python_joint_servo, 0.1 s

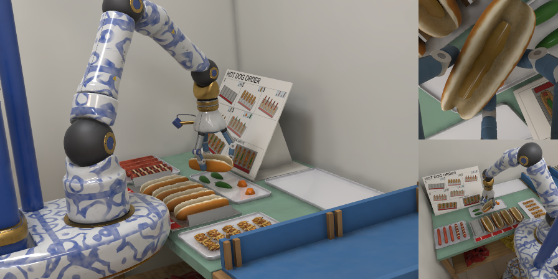R joints -42 30 -15 106 12 45 -5, 453 227 83, 1 2 -100, 90 43 1, 60, tips 0 -41 147, 31 20 146, -31 20 146. Torso joints 547. Base. Camera -297 -1445 609, 40 89 -24, 90 -43 -9
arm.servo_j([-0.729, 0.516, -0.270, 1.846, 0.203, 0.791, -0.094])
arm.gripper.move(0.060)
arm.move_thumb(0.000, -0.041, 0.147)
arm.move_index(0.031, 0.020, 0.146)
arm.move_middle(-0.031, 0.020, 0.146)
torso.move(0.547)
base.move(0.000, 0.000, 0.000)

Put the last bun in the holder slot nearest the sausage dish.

arm.servo_j([-0.771, 0.499, -0.190, 1.861, 0.148, 0.783, -0.225])
arm.gripper.move(0.046)
arm.move_thumb(0.000, -0.037, 0.146)
arm.move_index(0.030, 0.018, 0.146)
arm.move_middle(-0.031, 0.018, 0.146)
